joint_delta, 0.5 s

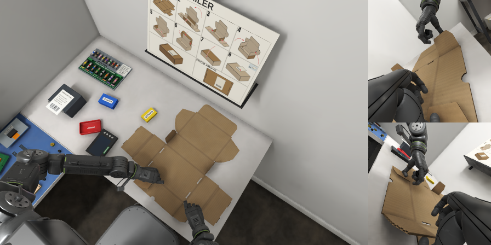R joints 56 53 -120 105 105 18 -50, 361 -115 41, 18 30 -94, 49 80 35, 25, tips 13 13 90, 13 65 91, 5 36 62, -8 34 55, -17 33 50. L joints 13 43 -60 101 51 -25 -22, 367 77 12, 10 -17 -98, -46 87 -20, 24, tips 13 -14 90, 13 -66 92, 5 -37 62, -9 -34 56, -17 -33 50. Torso joints 834. Base. Camera 325 -120 1112, 29 23 -93, 61 -79 0

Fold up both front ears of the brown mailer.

R481485535537517536467501t500500500i500500500m500500500r500500500l500500500 L503499487484520522481508t503508501i500499500m500500500r500500500l500500500 B500500500
